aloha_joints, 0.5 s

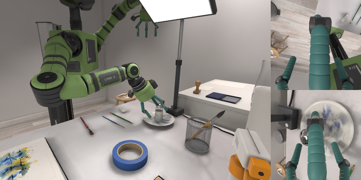R joints 23 61 -31 120 53 -65 47, 503 -256 64, 54 23 -81, 1 -96 -27, 81. L joints 143 9 -119 70 -36 95 -130, 455 36 404, 0 0 -100, 0 -100 0, 102. Torso joints 656. Camera 430 -883 336, -4 96 -27, 100 5 0
[2.491, 0.155, -2.080, 1.226, -0.633, 1.659, -2.272, 1.00, 0.404, 1.071, -0.536, 2.092, 0.931, -1.133, 0.819, 0.79, 0.656]

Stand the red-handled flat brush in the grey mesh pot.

[2.493, 0.155, -2.081, 1.226, -0.631, 1.660, -2.273, 1.00, 0.410, 1.078, -0.543, 2.097, 0.934, -1.131, 0.825, 0.79, 0.672]
